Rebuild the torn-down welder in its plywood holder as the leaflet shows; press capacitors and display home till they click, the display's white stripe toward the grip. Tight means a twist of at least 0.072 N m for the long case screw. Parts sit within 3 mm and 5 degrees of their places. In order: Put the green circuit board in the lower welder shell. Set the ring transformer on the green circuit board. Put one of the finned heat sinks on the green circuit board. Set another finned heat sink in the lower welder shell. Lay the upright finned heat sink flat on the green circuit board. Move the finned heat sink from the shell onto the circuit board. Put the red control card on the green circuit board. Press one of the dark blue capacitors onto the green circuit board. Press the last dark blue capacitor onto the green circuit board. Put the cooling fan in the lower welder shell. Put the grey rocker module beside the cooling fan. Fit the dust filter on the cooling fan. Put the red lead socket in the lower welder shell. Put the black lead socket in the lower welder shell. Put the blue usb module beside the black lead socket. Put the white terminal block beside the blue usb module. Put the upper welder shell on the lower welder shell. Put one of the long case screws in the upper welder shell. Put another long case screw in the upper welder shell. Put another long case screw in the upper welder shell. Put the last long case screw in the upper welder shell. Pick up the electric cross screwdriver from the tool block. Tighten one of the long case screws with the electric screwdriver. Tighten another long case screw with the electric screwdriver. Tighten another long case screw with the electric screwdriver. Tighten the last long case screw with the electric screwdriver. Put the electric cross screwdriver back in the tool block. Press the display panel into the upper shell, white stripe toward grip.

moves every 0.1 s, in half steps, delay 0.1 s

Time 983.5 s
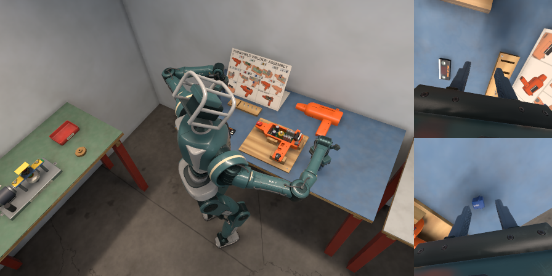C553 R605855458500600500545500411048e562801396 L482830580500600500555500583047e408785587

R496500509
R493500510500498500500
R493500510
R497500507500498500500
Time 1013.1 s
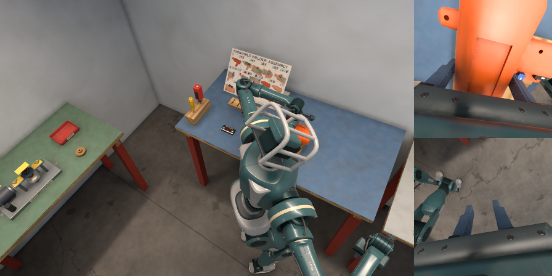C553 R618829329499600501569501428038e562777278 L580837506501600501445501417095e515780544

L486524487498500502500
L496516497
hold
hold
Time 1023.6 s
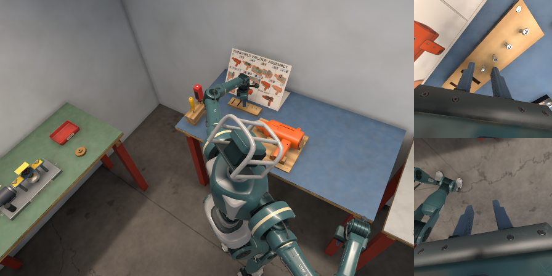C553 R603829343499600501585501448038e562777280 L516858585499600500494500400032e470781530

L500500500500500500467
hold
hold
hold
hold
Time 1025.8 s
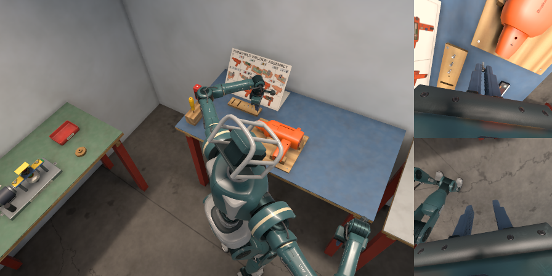C553 R603829343499600501585501448038e562778280 L536832547499600500459500409008e462775529

L538488423498518499500
L531498437498516499500
L520512465498512499500
L507522486500508500500
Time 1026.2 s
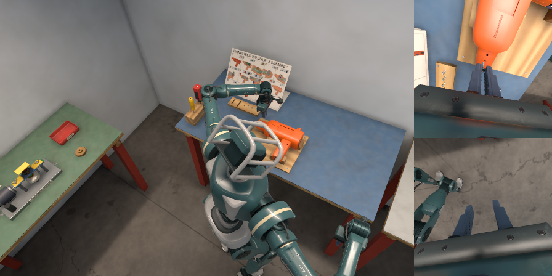C553 R603829343499600501585501448038e562778280 L543830531500600500447500415008e467773529

L501518498
hold
hold
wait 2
L499506497
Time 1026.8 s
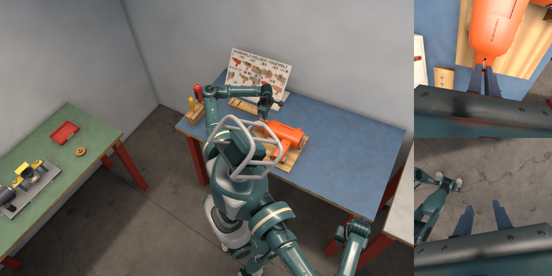C553 R603829343499600501585501448038e562778280 L544833531500600500445500417008e469774530

L498512495503500499500
L498514495
L500512496502500501500
L501510498
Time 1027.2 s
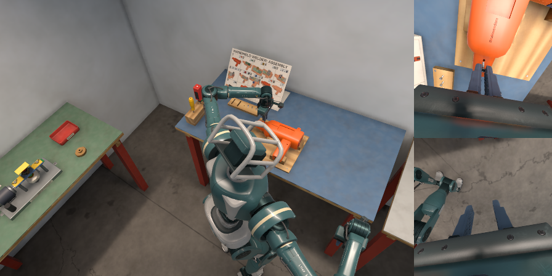C553 R603829343499600501585501448038e562778280 L544835530500600501445501417008e468774530

L500510500
L500512500
L500512500
L500508500
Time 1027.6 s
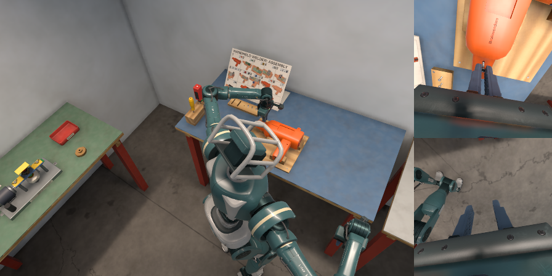C553 R603829343499600501585501448038e562778280 L544838530500600502445501417008e469775530

hold
hold
L498510499
L500520500
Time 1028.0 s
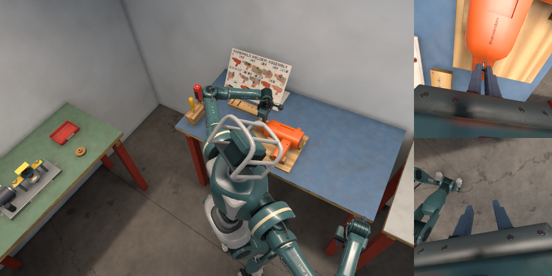C553 R603829343499600501585501448038e562778280 L544839530500600502445501417008e469775530

L500524500
L500522500
L500520500
L500516500
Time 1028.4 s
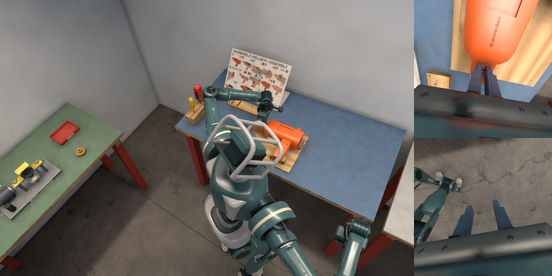C553 R603829343499600501585501448038e562778280 L543844530499600502445501417008e469776530

hold
hold
hold
hold
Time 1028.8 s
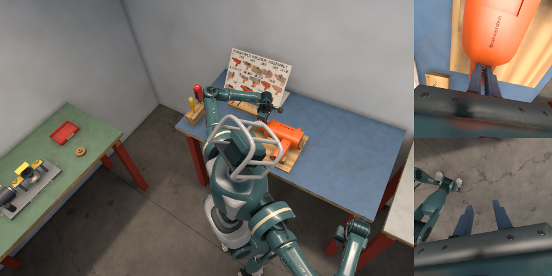C553 R603829343499600501585501448038e562778280 L543845530499600502445501417008e469776530

L500504500500500500515
hold
hold
hold
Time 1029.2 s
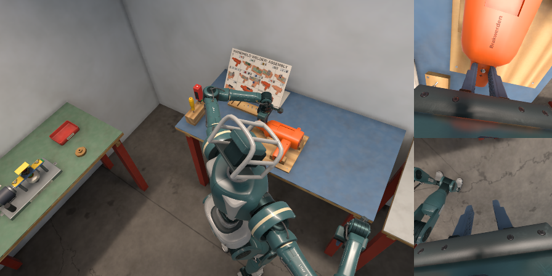C553 R603829343499600501585501448038e562778280 L543845530499600502445501417022e469776530

L500492500
L500480500
L497470505500492500510
L492468516500480500500
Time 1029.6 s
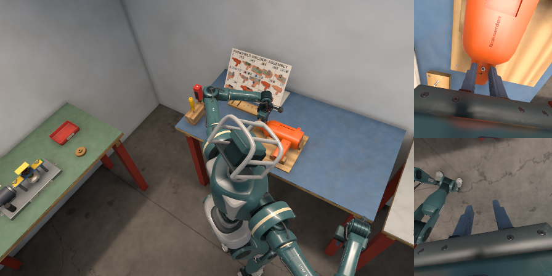C553 R603829343499600501585501448038e562778280 L543843530500600502445501416023e469776530

L489476530500462500500
L483490543500442500500
L480500550500430500500e486498497
L478506554500426500500e486498497
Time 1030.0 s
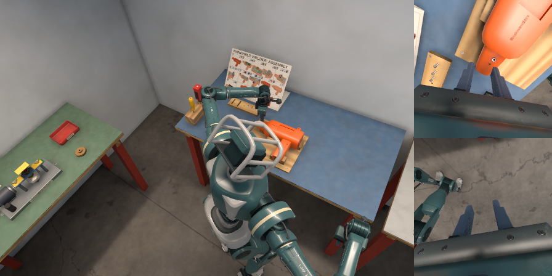C553 R603829343499600501585501448038e562778280 L540839537499600502476501403033e467776530

L479508552500428500500e487502498
L479512552500428500500e492504498
L481512553500428500500
L481512551500428500500
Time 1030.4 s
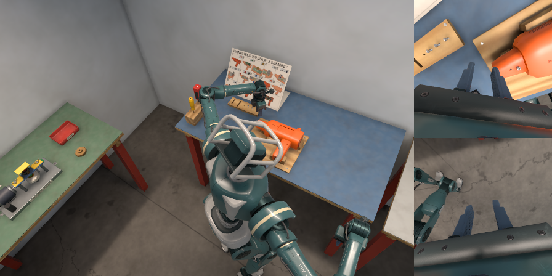C553 R603829343499600501585501448038e562778280 L536841548498600501530501405033e464776529

L480512550500428500500
L479512552500428500500
L479512552501428498500
L480512550501428498500
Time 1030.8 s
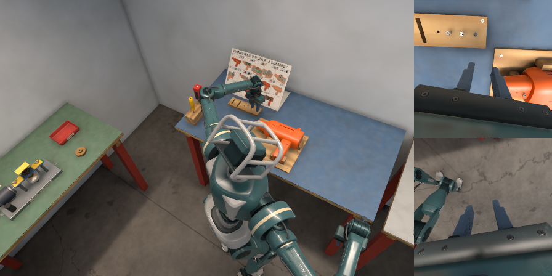C553 R603829343499600501585501448038e562778280 L532843558498600500571501430033e464777529

L479512552500426500500
L481512551502428501500
L481514551502428501500
L481516551500428500500e520494501
